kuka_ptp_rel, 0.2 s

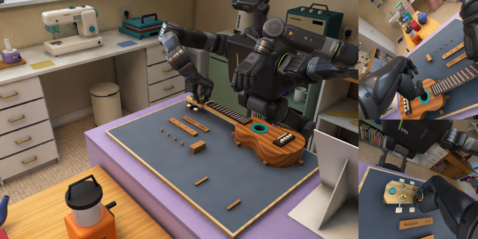R joints 120 8 -102 71 -32 93 84, 428 27 86, 0 -2 -100, -92 40 -1, 2, tips 15 34 124, 16 57 125, 6 45 63, -10 43 56, -22 42 51. L joints 150 60 -104 119 94 -84 59, 434 236 203, 0 -1 -100, -100 0 0, 10, tips 17 -29 106, 17 -65 108, 6 -43 74, -10 -40 66, -21 -39 59. Torso joints 167. Base. Camera 1245 870 686, -55 -66 -51, -77 64 -1

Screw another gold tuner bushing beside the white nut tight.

R: PTP_REL {A1 3.94, A2 7.34, A3 -3.45, A4 11.22, A5 -0.26, A6 -18.33, A7 20.27}
R: GRIP(0.0)
L: PTP_REL {A1 0.01, A2 0.05, A3 0.01, A4 0.01, A5 0.01, A6 -0.01, A7 -0.03}
